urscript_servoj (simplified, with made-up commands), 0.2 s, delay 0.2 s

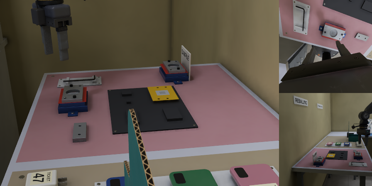R joints -2 18 115 0 47 166, 373 9 134, 1 0 -100, 27 -96 0, 70. Torso joints 495. Camera 204 -869 368, 38 85 -37, 91 -42 -2
servoj([-0.0265, 0.3120, 1.9986, 0.0006, 0.8243, 2.8940])
rq_move(92)
set_torso([0.495])

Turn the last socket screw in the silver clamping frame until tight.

halt
